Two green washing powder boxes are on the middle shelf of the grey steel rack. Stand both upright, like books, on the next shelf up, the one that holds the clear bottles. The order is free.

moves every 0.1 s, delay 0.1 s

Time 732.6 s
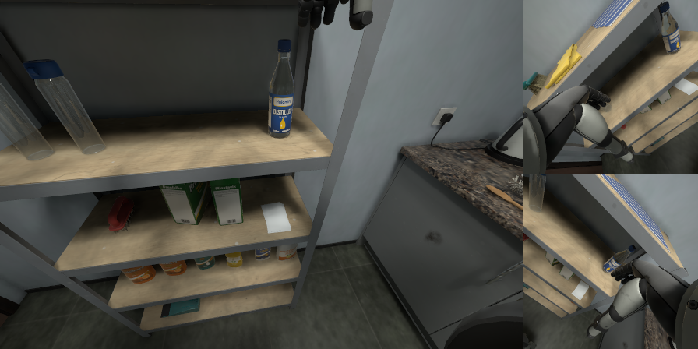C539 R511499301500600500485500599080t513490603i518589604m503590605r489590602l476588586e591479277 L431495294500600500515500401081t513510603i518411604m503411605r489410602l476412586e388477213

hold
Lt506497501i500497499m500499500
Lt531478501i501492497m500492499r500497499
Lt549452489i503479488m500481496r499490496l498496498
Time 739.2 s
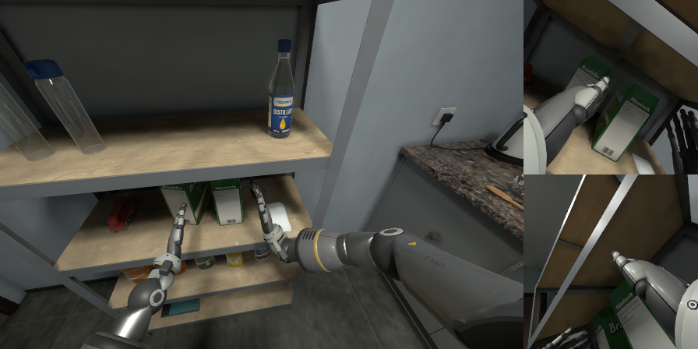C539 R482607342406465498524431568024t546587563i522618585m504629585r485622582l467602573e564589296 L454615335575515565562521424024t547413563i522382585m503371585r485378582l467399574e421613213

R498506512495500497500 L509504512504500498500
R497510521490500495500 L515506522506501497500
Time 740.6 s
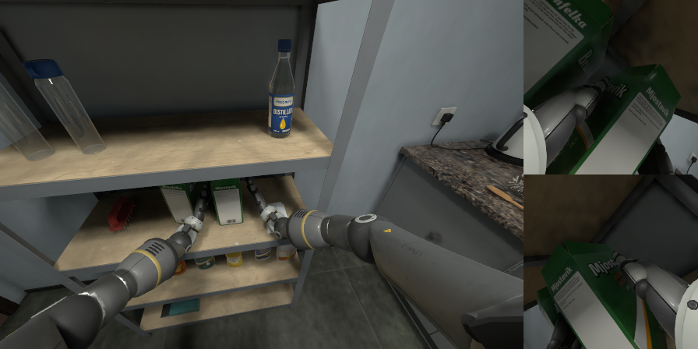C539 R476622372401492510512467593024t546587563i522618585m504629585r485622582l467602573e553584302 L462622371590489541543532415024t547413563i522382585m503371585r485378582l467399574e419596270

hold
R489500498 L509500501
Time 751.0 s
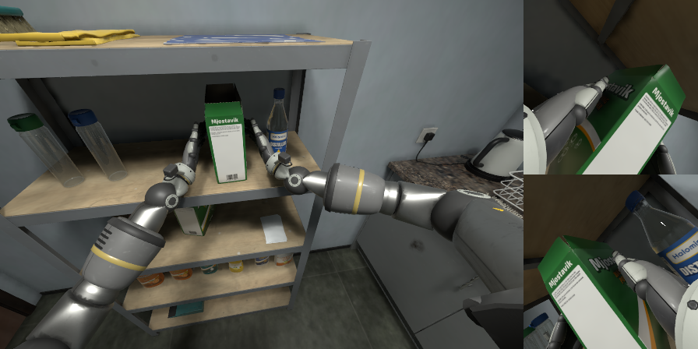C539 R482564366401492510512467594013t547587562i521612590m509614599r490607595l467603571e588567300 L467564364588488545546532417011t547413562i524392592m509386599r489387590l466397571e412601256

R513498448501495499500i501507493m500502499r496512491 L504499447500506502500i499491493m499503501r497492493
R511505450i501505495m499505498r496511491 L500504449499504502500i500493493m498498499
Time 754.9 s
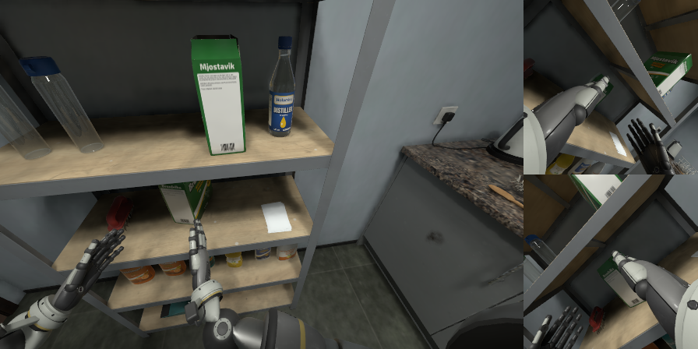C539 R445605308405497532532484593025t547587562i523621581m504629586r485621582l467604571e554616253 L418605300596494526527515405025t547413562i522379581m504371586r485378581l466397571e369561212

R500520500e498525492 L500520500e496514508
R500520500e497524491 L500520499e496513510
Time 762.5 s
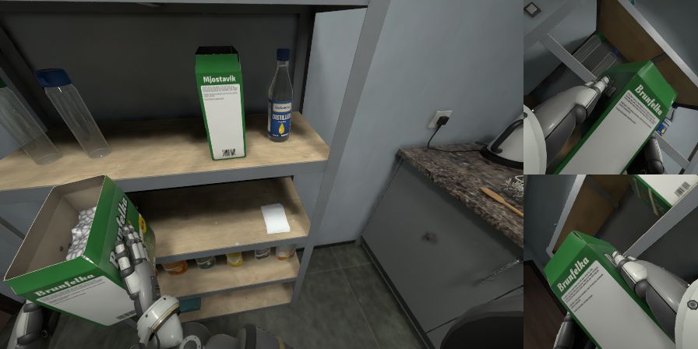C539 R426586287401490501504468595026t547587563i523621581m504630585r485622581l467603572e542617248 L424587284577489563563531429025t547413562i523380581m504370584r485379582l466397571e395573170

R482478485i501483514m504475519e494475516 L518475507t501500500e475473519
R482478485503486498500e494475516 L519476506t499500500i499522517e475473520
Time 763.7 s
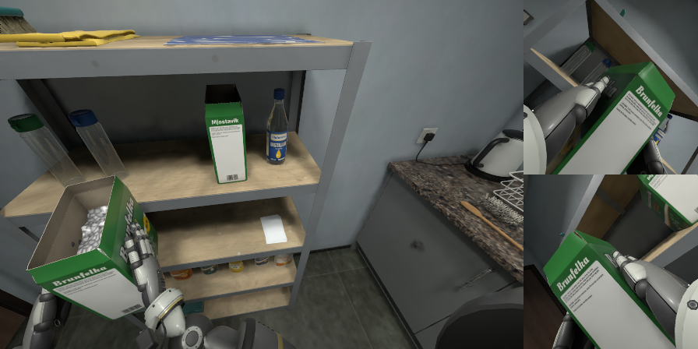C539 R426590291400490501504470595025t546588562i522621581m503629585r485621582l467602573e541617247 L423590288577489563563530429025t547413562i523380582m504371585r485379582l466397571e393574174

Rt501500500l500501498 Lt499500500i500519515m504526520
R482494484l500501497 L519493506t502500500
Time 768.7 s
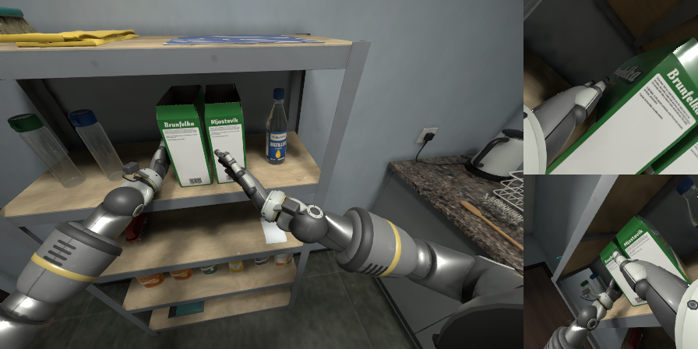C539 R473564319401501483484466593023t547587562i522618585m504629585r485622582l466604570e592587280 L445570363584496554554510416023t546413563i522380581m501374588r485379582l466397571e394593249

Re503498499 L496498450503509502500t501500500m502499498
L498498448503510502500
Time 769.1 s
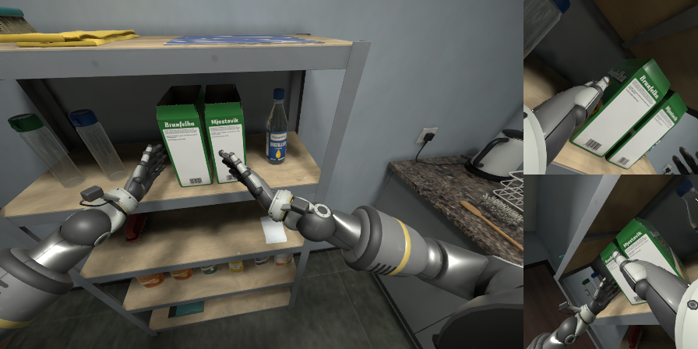C539 R475564319402502482482466592024t547587562i522618585m504629585r485622582l466604570e595585280 L443570342591497541541514410025t547413562i522380581m503372586r485379582l466397571e381584232

L497498449503510502500
L498499457502509501500
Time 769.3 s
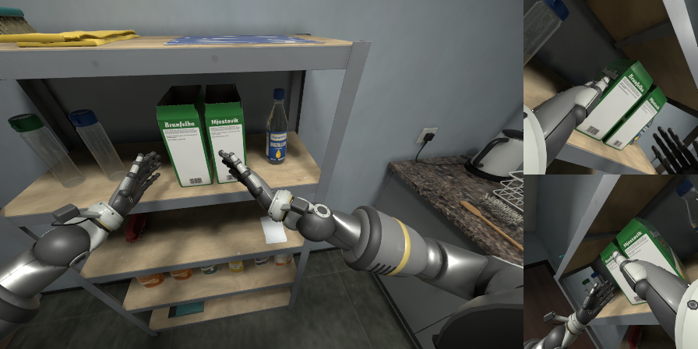C539 R475564319402502482482466592024t547587562i522618585m504629585r485622582l466604570e595585280 L442570330594497535534518408025t547413562i522380581m504371585r485379582l466397571e376577224

L499499468502507501500e492480478
L500499483e497491487
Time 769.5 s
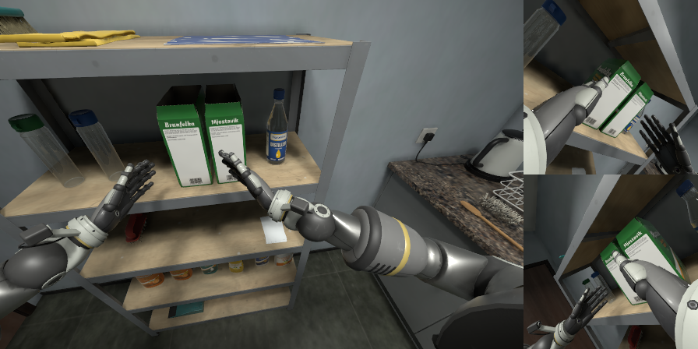C539 R475564319402502482482466592024t547587562i522618585m504629585r485622582l466604570e595585280 L442569320596498528528519406025t547413562i522380581m504371586r485379582l466397571e372570217

L500500494
hold
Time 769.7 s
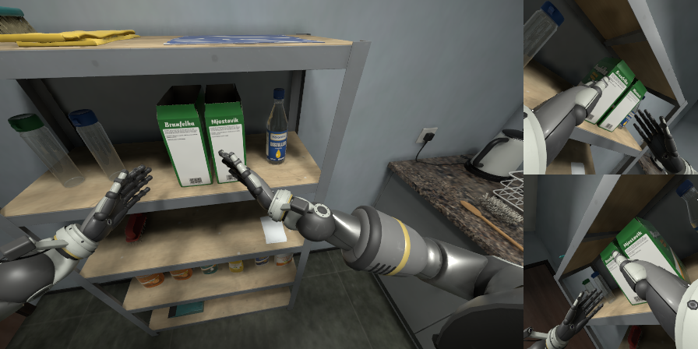C539 R475564319402502482482466592024t547587562i522618585m504629585r485622582l466604570e595585280 L442569316597498525525520405025t547413562i522380581m504371586r485379582l466397571e372568214

hold
hold
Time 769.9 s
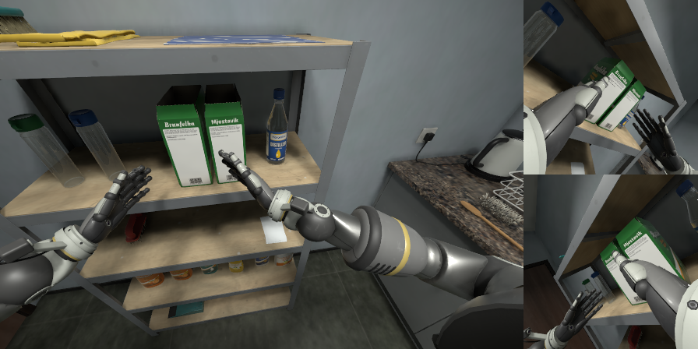C539 R475564319402502482482466592024t547587562i522618585m504629585r485622582l466604570e595585280 L442569315597498525525521405025t547413562i522380581m504371586r485379582l466397571e372568213

hold
hold
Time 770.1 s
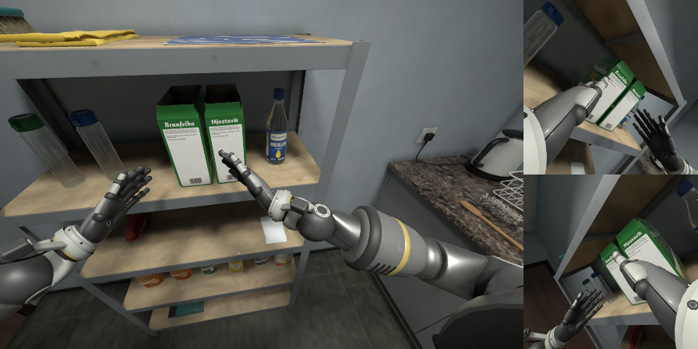C539 R475564319402502482482466592024t547587562i522618585m504629585r485622582l466604570e595585280 L442569315597498525525521405025t547413562i522380581m504371586r485379582l466397571e372568213

hold
hold
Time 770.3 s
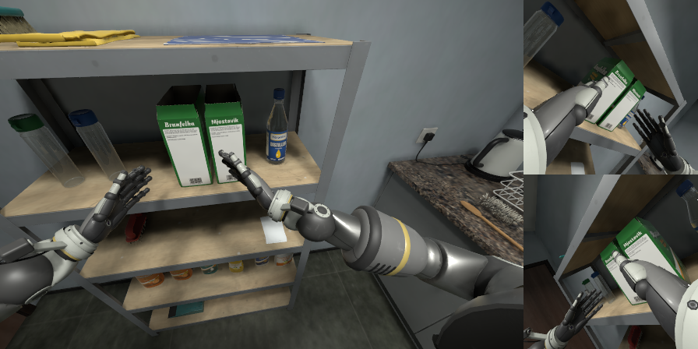C539 R475564319402502482482466592024t547587562i522618585m504629585r485622582l466604570e595585280 L442569315597498525525520405025t547413562i522380581m504371586r485379582l466397571e372568213

hold
hold
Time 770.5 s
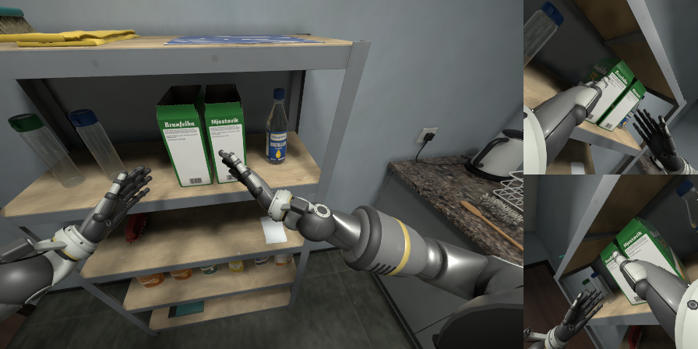C539 R475564319402502482482466592024t547587562i522618585m504629585r485622582l466604570e595585280 L442569315597498525525520405025t547413562i522380581m504371586r485379582l466397571e372568213

done
